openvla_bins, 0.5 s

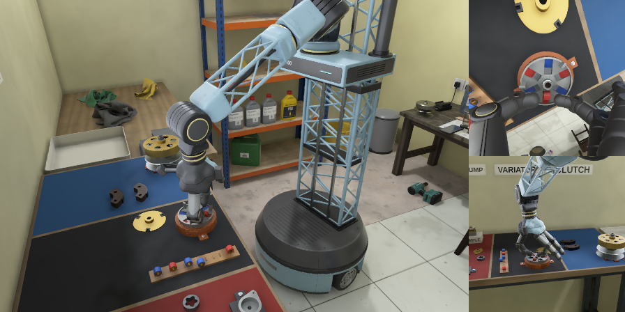R -88 149 920, 5 81 58, 16 -58 80, 24, tips 0 -25 158, 30 119 161, 0 22 160, -30 122 159. Camera 616, -2 -88 -47

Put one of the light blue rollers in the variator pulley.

128 146 89 135 71 137 40 128 128 128 128 131 126 128 128 128 128 129 127
